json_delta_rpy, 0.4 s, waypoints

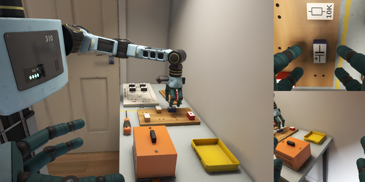R 383 -258 257, 69 71 -17, 71 -70 -2, 112, tips 19 -66 131, 19 66 131, -19 66 131, -19 -66 131. L 517 354 76, 0 0 -100, -28 96 0, 47, tips 19 32 131, 19 -32 131, -19 -32 131, -19 32 131. Base. Camera 481 -428 435, -17 91 -37, 98 19 1

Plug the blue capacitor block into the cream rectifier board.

{"right": {"position": {"x": -0.1, "y": -0.1, "z": 0.0}, "rotation": {"roll": 0.0, "pitch": -0.1, "yaw": 0.0}}, "left": {"position": {"x": 0.2, "y": -0.2, "z": -16.7}, "grip": 0.32, "thumb": {"thumb_x": 0.0, "thumb_y": -6.0, "thumb_z": 0.0}, "index": {"index_x": 0.0, "index_y": 5.0, "index_z": 0.0}, "middle": {"middle_x": 0.0, "middle_y": 5.0, "middle_z": 0.0}, "ring": {"ring_x": 0.0, "ring_y": -5.0, "ring_z": 0.0}}, "base": {"forward": -0.1, "left": 0.1, "turn_left": 0.0}}
